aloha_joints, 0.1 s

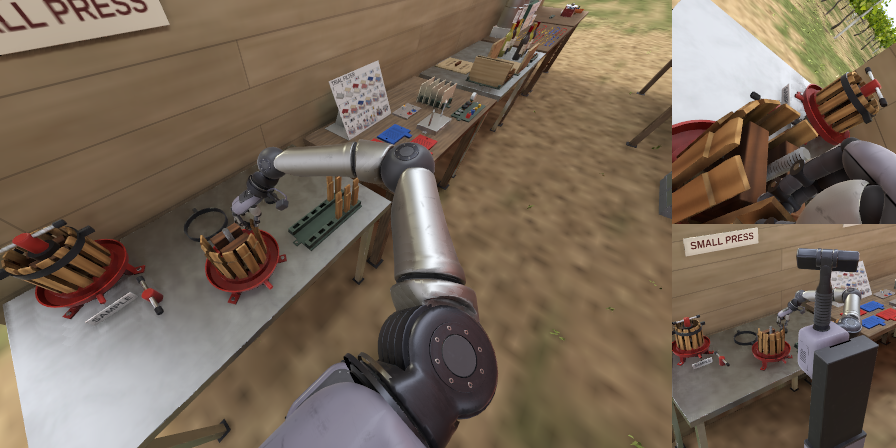R joints 104 48 65 86 -52 -47 -47, 550 -115 220, 0 2 -100, 38 92 2, 4, tips 12 30 105, 20 46 106, 6 47 105, -8 36 47. Torso joints 846. Base. Head -40 52. Camera 109 -50 712, 47 -39 -79, -64 -77 0
[1.824, 0.841, 1.129, 1.506, -0.906, -0.815, -0.812, 0.04, 0.012, 0.030, 0.105, 0.020, 0.046, 0.106, 0.006, 0.047, 0.105, -0.008, 0.036, 0.047, 0.846, 0.000, 0.000, 0.000, -0.697, 0.909]

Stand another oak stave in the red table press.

[1.811, 0.837, 1.124, 1.504, -0.907, -0.801, -0.818, 0.00, 0.014, 0.042, 0.101, 0.018, 0.040, 0.103, 0.005, 0.041, 0.103, -0.008, 0.036, 0.047, 0.846, 0.000, 0.000, 0.000, -0.696, 0.909]
